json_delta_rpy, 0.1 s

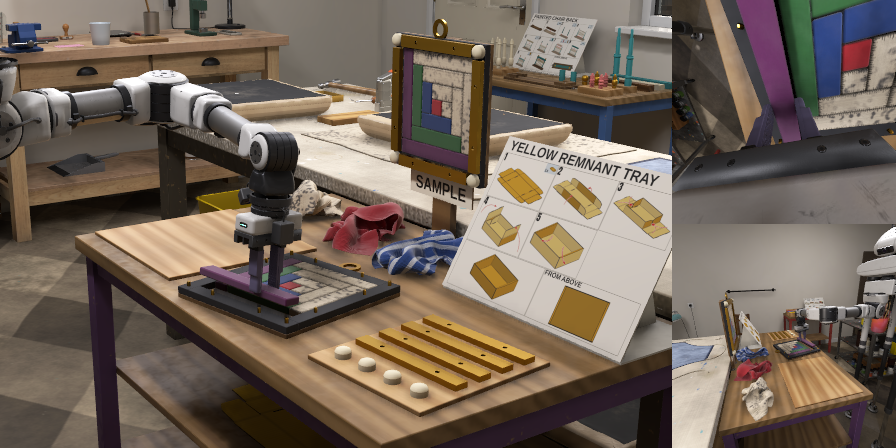R 599 -302 59, -10 -1 -99, 97 20 -10, 31. Base. Camera -234 -1726 642, 54 79 -28, 83 -57 0

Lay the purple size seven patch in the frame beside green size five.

{"arm": {"position": {"x": -0.2, "y": 0.2, "z": -1.4}, "rotation": {"roll": 0.2, "pitch": 1.0, "yaw": 0.0}, "grip": 0.00}}
